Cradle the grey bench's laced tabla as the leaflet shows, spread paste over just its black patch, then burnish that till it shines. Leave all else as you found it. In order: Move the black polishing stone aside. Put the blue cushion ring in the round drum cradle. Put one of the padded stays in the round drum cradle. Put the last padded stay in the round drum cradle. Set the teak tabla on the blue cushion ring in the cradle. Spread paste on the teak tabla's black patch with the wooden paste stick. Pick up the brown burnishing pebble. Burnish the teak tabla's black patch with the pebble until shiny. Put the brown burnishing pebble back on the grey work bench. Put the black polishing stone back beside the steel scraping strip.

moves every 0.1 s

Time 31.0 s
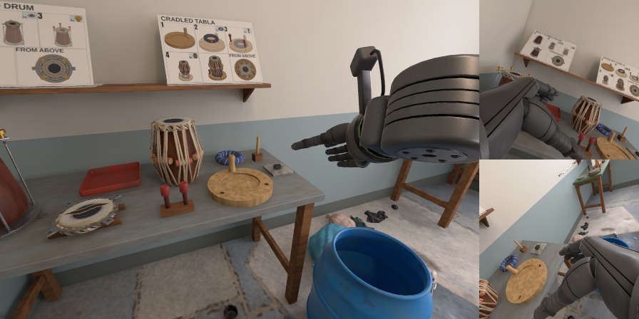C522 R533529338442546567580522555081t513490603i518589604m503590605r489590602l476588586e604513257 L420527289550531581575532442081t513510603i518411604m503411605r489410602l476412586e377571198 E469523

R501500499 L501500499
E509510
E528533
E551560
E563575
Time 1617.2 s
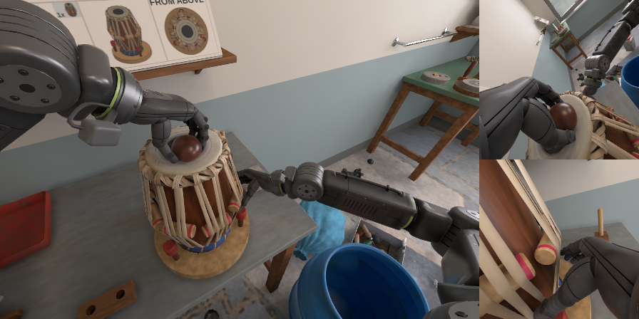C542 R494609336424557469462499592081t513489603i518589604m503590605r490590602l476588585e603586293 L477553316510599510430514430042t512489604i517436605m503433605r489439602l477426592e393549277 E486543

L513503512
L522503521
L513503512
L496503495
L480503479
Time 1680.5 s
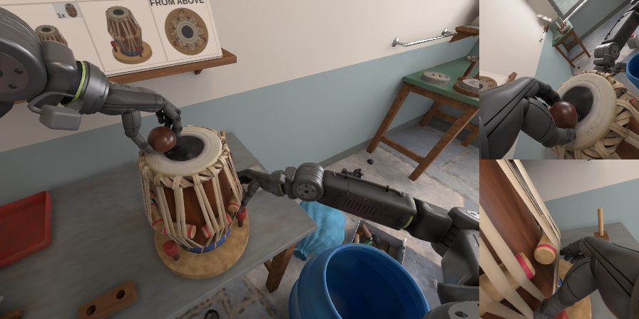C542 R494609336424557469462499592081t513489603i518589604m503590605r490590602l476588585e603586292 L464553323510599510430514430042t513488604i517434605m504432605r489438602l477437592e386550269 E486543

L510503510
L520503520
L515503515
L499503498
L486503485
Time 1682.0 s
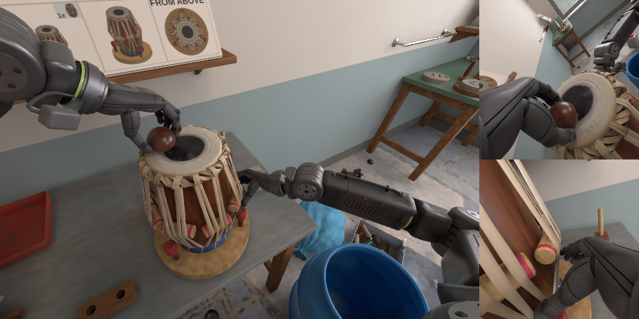C542 R494609336424557469462499592081t513489603i518589604m503590605r490590602l476588585e603586293 L464553323510599510430514430042t513488604i517434605m504432605r489438602l477437592e387550270 E486543

L517503516
L516503516
L504503503
L489503488
L479503479
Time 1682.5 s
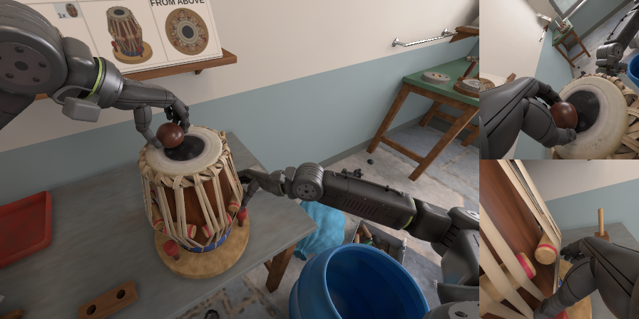C542 R494609336424557469462499592081t513489603i518589604m503590605r490590602l476588585e603586293 L467553326510599509430514430042t513488604i517434605m504432605r489438602l477437592e390550273 E486543

L484503484
L500503500
L514503513
L519503518
L510503509
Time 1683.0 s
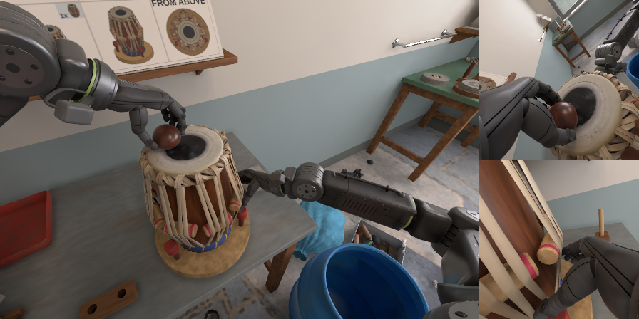C542 R494609336424557469462499592081t513489603i518589604m503590605r490590602l476588585e603586293 L467553326510599509430514430042t513488604i517434605m504432605r489438602l477437592e390550274 E486543

L494504493
L485503484
L486503485
L496503496
L510503510
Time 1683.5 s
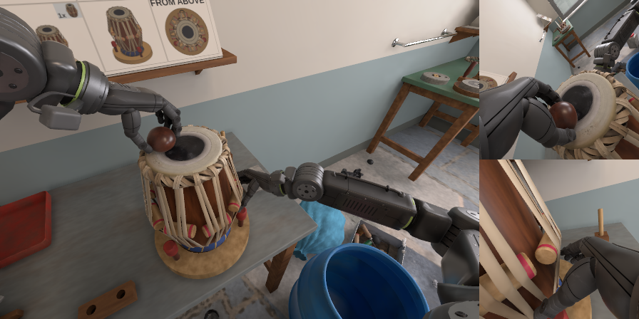C542 R494609336424557469462499592081t513489603i518589604m503590605r490590602l476588585e603586293 L465553323510599510430514430042t513488604i517434605m504432605r489438602l477437592e388551271 E486543

L515503514
L509503508
L496503495
L482503482
L483503483
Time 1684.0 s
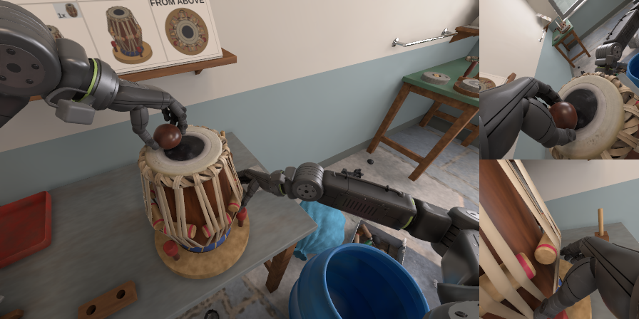C542 R494609336424557469462499592081t513489603i518589604m503590605r490590602l476588585e602586292 L466553324510599510430514430042t513488604i517434605m504432605r489438602l477437592e389551272 E486543

L495503495
L510503510
L520503520
L515503515
L499503498
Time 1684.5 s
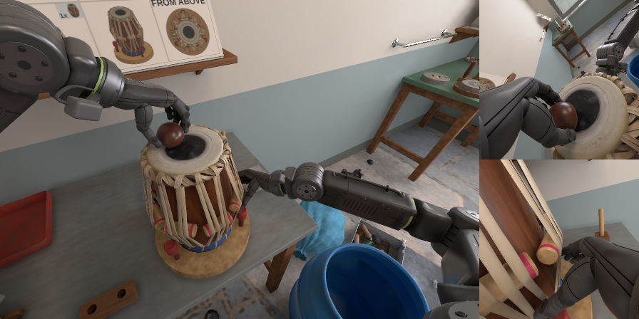C542 R494609336424557469462499592081t513489603i518589604m503590605r490590602l476588585e603586293 L468553327510599509430513430042t513488604i517434605m504432605r489438602l477437592e392550275 E486543

L486503485
L481503480
L490503489
L505503505
L514503514
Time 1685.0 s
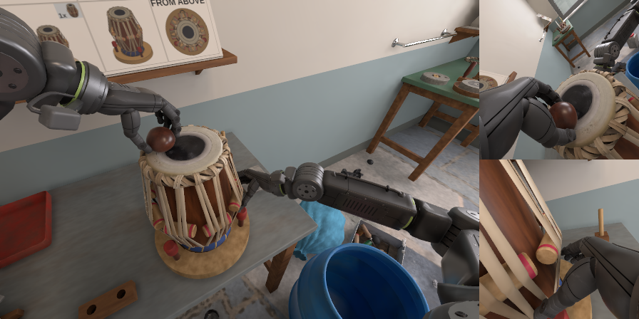C542 R494609336424557469462499592081t513489603i518589604m503590605r490590602l476588585e603586293 L465553324510599510430514430042t513488604i517434605m504432605r489438602l477437592e388551271 E486543

L514503513
L503503502
L489503488
L484503484
L490503490
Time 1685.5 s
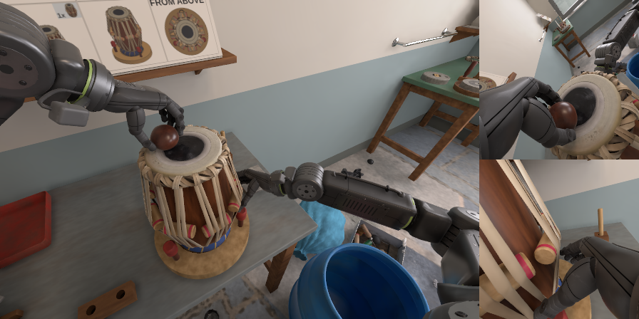C542 R494609336424557469462499592081t513489603i518589604m503590605r490590602l476588585e602586292 L465553324510599510430514430042t513488604i517434605m504432605r489438602l477437592e388551271 E486543

L503503503
L517503516
L516503515
L504503504
L489503488
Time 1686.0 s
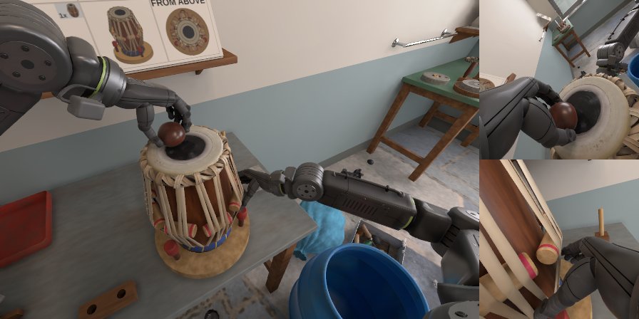C542 R494609336424557469462499592081t513489603i518589604m503590605r490590602l476588585e603586293 L468553327510599509430513430042t513488604i517434605m504432605r489438602l477437592e391551275 E486543

L479503479
L484503484
L500503500
L512503511
hold
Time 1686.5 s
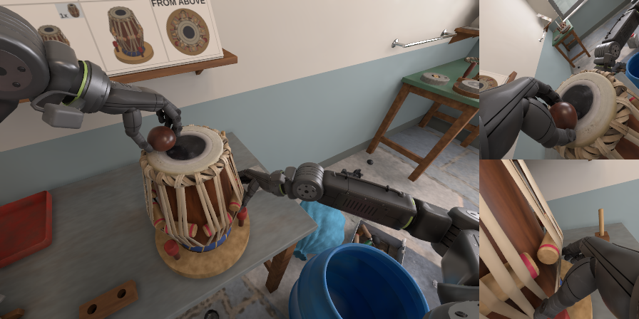C542 R494609336424557469462499592081t513489603i518589604m503590605r490590602l476588585e603586293 L465553324510599510430514430042t513488604i517435605m504432605r489438602l477437592e389552273 E486543

L507503506
hold
L501503500
hold
L506503504
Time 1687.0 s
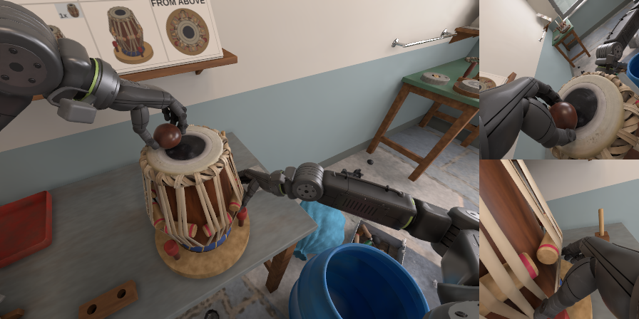C542 R494609336424557469462499592081t513489603i518589604m503590605r490590602l476588585e603586293 L467553326510599509430514430042t513488604i517435605m504432605r489438602l477437592e390551274 E486543

L513503511501501500500
L511503509
L498503496
L486503485
L482503481
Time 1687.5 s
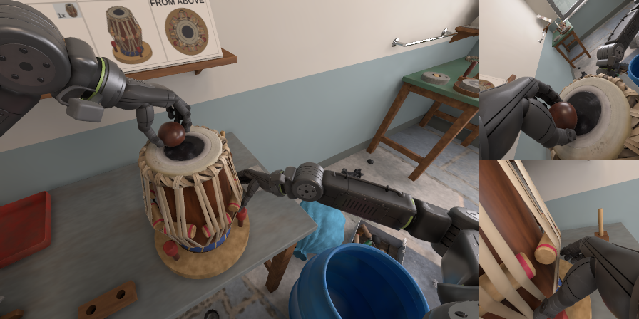C542 R494609336424557469462499592081t513489603i518589604m503590605r490590602l476588585e602586292 L467553326510599511430514430042t513488604i517434605m504432605r489438602l477437592e390552274 E486543

L490503490
L505503505
L514503514
L513503513
L503503502
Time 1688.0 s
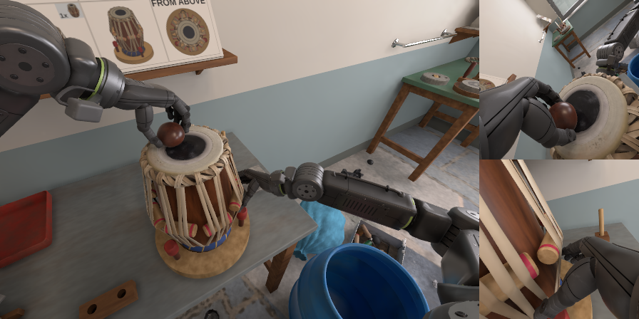C542 R494609336424557469462499592081t513489603i518589604m503590605r490590602l476588585e603586293 L468553328510599510430514430042t513488604i517435605m504432605r489438602l477437592e392552275 E486543

L488503487
L485503484
L491503490
L504503504
L517503516
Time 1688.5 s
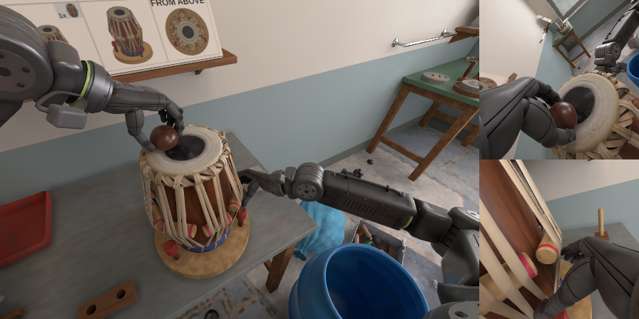C542 R494609336424557469462499592081t513489603i518589604m503590605r490590602l476588585e603586293 L466553325510599511430515430042t513488604i517435605m504432605r489438602l477437592e390552273 E486543

L516503516
L504503503
L489503488
L479503478
L484503484t502467490m500512497
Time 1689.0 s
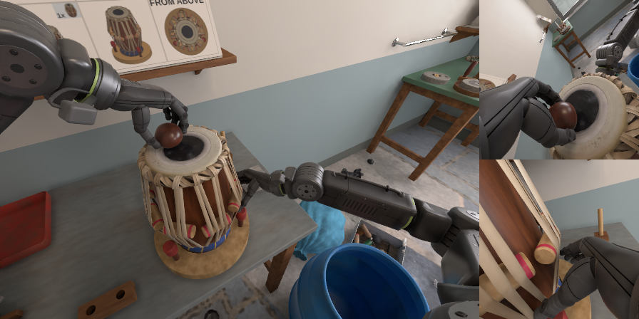C542 R494609336424557469462499592081t513489603i518589604m503590605r490590602l476588585e602586292 L466553325510599511430515430042t513488604i517434605m504432605r489438602l477437592e389552273 E486543

L500503500
L514503514
L518503518
L509503509
L493503493
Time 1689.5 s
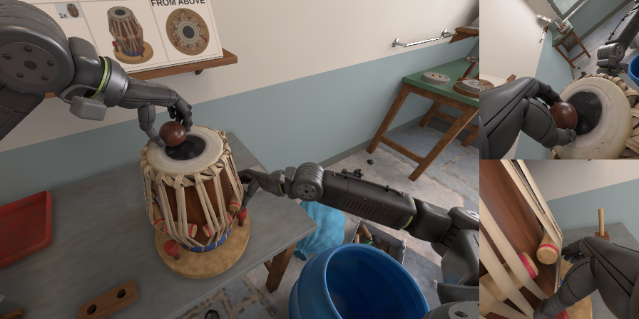C542 R494609336424557469462499592081t513489603i518589604m503590605r490590602l476588585e603586293 L469553328510599510430514430042t513488604i517435605m503433605r489438602l477437592e392552276 E486543

L485503484
L486503486
L497503497
L512503511
L515503514
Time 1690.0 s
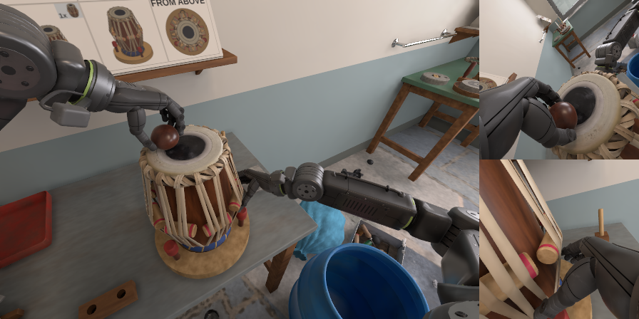C542 R494609336424557469462499592081t513489603i518589604m503590605r490590602l476588585e603586293 L466553325510599511430515430042t513488604i517435605m503432605r489438602l477437592e390553274 E486543

L509503508
L495503494
L482503482
L483503483
L495503495
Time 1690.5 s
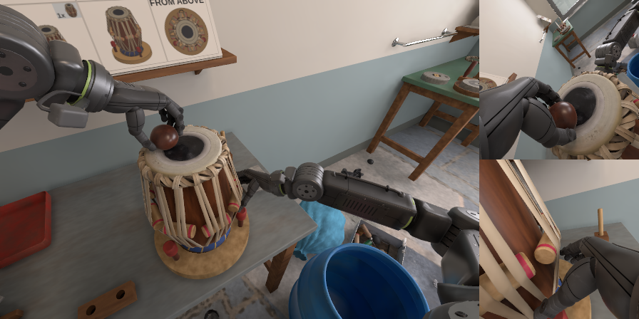C542 R494609336424557469462499592081t513489603i518589604m503590605r490590602l476588585e603586292 L465553324510599511430515430042t513488604i517434605m503432605r489438602l477437592e389553272 E486543

L511503510
L520503520
L515503514
L499503498
L486503485
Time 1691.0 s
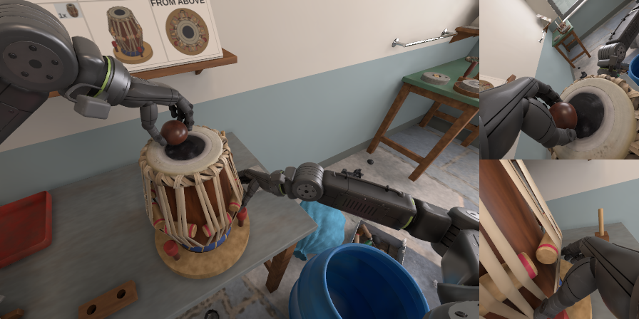C542 R494609336424557469462499592081t513489603i518589604m503590605r490590602l476588585e603586293 L469553328510599510430514430042t513488604i517434605m503432605r489438602l477437592e393552276 E486543

L481503481
L490503490
L506503505
L514503514t500467491i500518496
L513503512
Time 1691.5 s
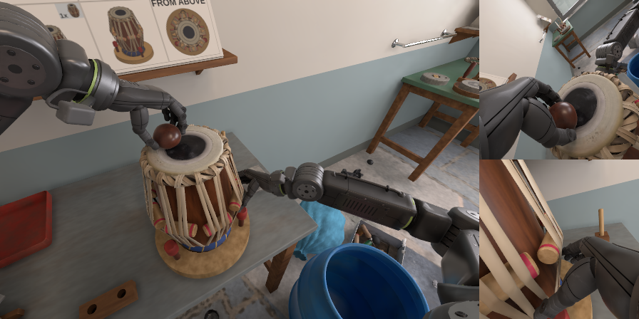C542 R494609336424557469462499592081t513489603i518589604m503590605r490590602l476588585e603586293 L467553327510599510430514430042t513488604i517435605m503432605r489438602l477437592e392553275 E486543

L502503502
L488503487
L485503484
L491503491
L504503504
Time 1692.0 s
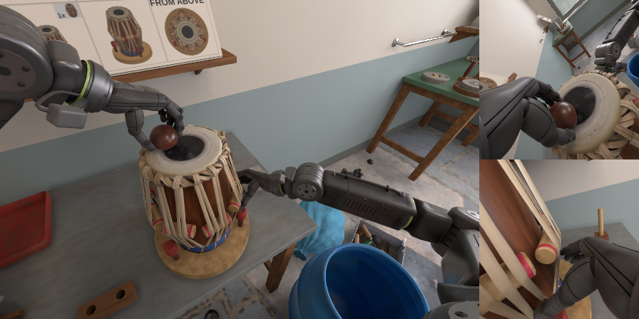C542 R494609336424557469462499592081t513489603i518589604m503590605r490590602l476588585e603586293 L465553325510599511430515430042t512488604i518434605m503432605r489437602l477437592e389553273 E486543

L517503517
hold
L504503503
L489503488
L479503479500500500500
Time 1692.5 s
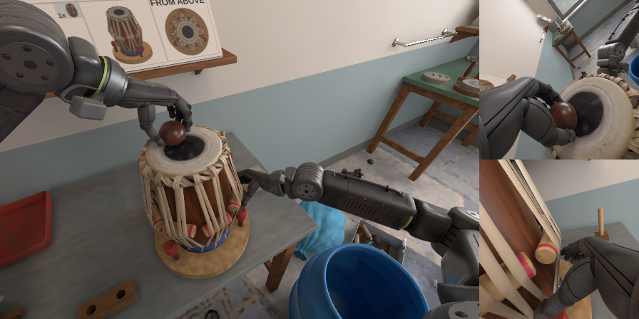C542 R494609336424557469462499592081t513489603i518589604m503590605r490590602l476588585e602586292 L468553327510599510430514430042t512488604i518435605m503432605r489437602l477437592e392553275 E486543

L484503484
L500503500t503467490m500512498
L514503513
L519503518
L511503510
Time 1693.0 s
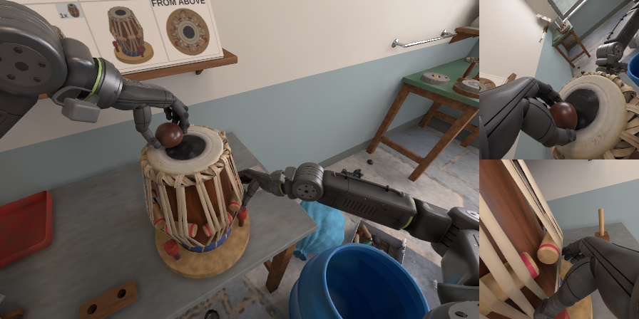C542 R494609336424557469462499592081t513489603i518589604m503590605r490590602l476588585e603586293 L468553328510599510430514430042t513488605i518435605m503433605r489438602l477437592e393553276 E486543

L498503497
L491503490
hold
L495503494
hold
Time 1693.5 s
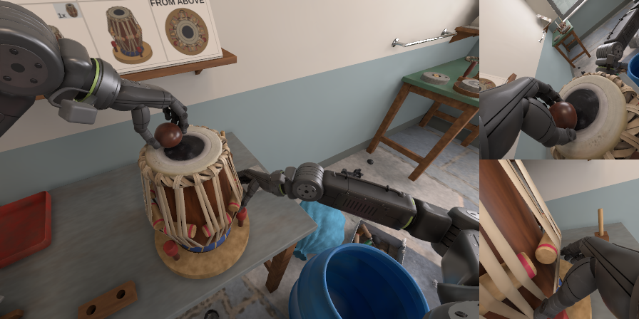C542 R494609336424557469462499592081t513489603i518589604m503590605r490590602l476588585e603586293 L467553326510599510430514430042t513488604i518434605m503432605r489438602l477437592e391554274 E486543

hold
hold
L493503493
L484503485
L486503487499500500500
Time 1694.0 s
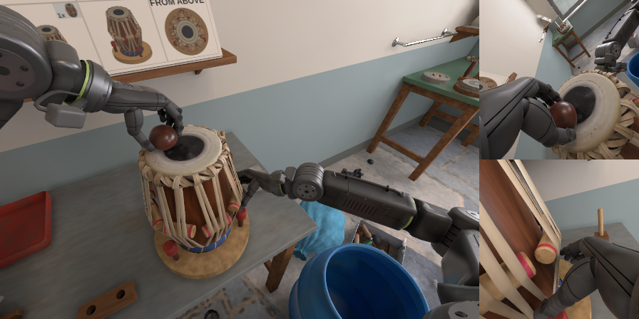C542 R494609336424557469462499592081t513489603i518589604m503590605r490590602l476588585e603586292 L465553324510599510430514430042t513487604i518434605m503432605r489437602l477437592e389554272 E486543

L500503500
L513503513
L520503519
L512503511
L496503495
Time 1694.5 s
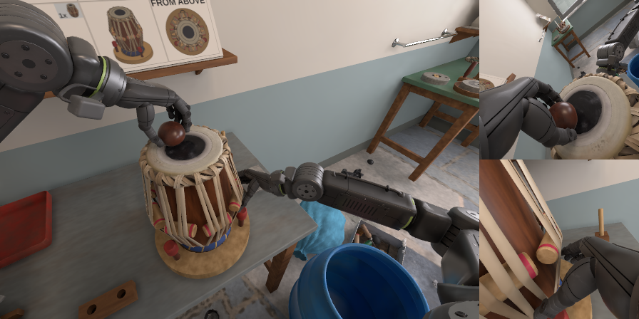C542 R494609336424557469462499592081t513489603i518589604m503590605r490590602l476588585e603586293 L468553328510599509430513430042t514488604i518435605m503432605r489438602l477437592e393553276 E486543

L485503485
L484503484
L494503494
L509503509
L515503514
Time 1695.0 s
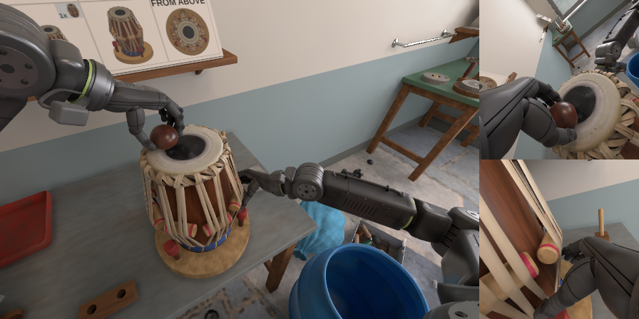C542 R494609336424557469462499592081t513489603i518589604m503590605r490590602l476588585e603586293 L466553326510599510430514430042t514488604i518435605m503432605r489438602l477437592e391554274 E486543

L510503509t500467490
L497503497
L484503484
L484503483
L494503493
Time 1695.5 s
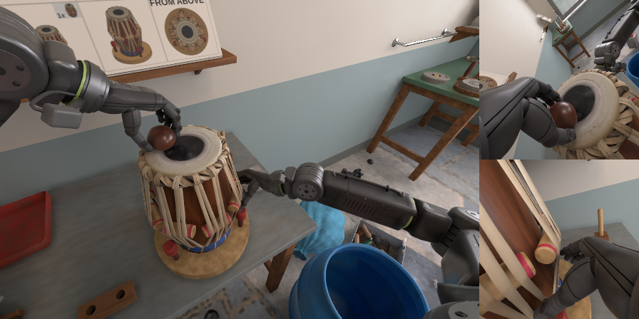C542 R494609336424557469462499592081t513489603i518589604m503590605r490590602l476588585e603586293 L464553324510599510430514430042t513488604i518434605m503432605r489438602l477437592e389554272 E486543

L508503508
L520503520
L517503516
L501503500
L486503485
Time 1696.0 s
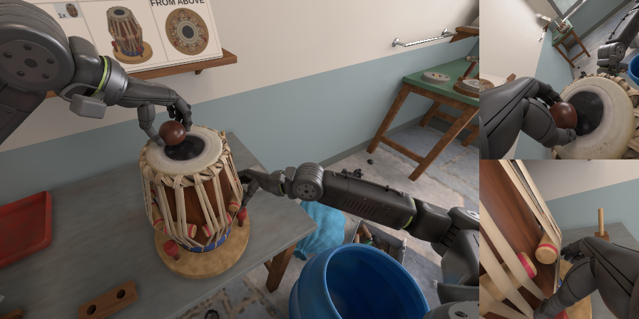C542 R494609336424557469462499592081t513489603i518589604m503590605r490590602l476588585e603586293 L468553328510599509430513430042t513488604i518435605m503432605r489438602l477437592e393554276 E486543

L479503479
L487503487
L503503503
L514503513
L515503514
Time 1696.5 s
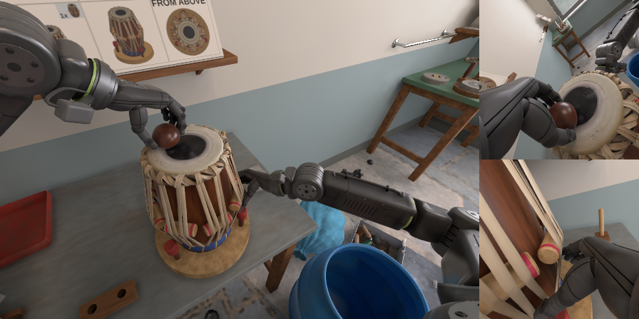C542 R494609336424557469462499592081t513489603i518589604m503590605r490590602l476588585e603586293 L466553326510599510430514430042t513488604i518435605m503432605r489438602l477437592e392554275 E486543

L505503504
L490503490
L484503484
L489503489
L501503501
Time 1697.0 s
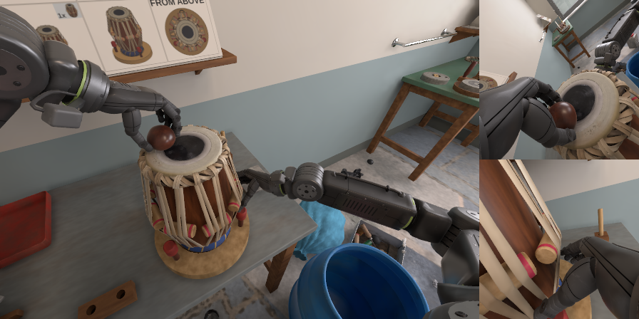C542 R494609336424557469462499592081t513489603i518589604m503590605r490590602l476588585e603586293 L464553324510599510430514430042t513488604i518435605m503432605r489438602l477437592e389555273 E486543

L515503514
L516503515
L506503505
L491503490
L479503478
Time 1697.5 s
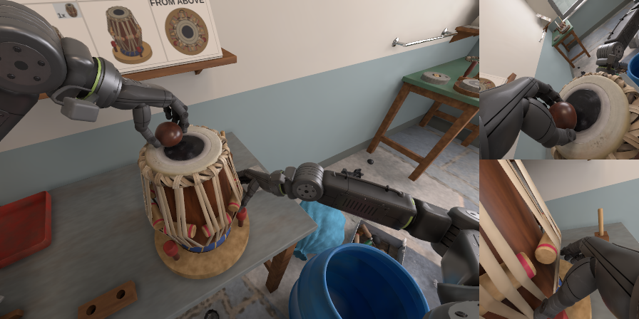C542 R494609336424557469462499592081t513489603i518589604m503590605r490590602l476588585e602586292 L466553326510599510430514430042t513488604i518435605m503432605r489437602l477437592e392554275 E486543

L483503482
L498503498
L513503513
L520503520
L513503512
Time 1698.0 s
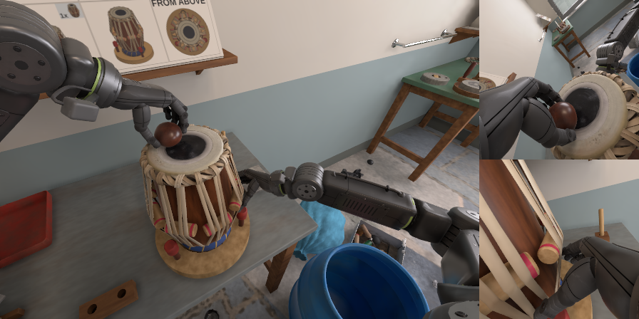C542 R494609336424557469462499592081t513489603i518589604m503590605r490590602l476588585e603586293 L467553327510599509430514430042t513488604i518435605m503432605r489438602l477437592e393555276 E486543

L496503495
L485503484
L484503483
L495503494
L509503509
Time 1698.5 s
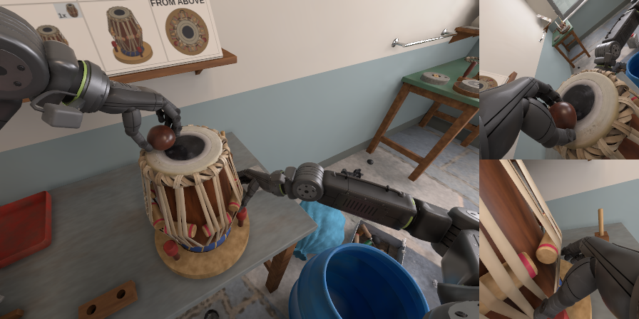C542 R494609336424557469462499592081t513489603i518589604m503590605r490590602l476588585e603586293 L465553325510599510430514430042t513488604i518435605m503432605r489438602l477437592e390555273 E486543

L515503515
L510503510
L498503497
L485503484
L484503483i498518496m502512497
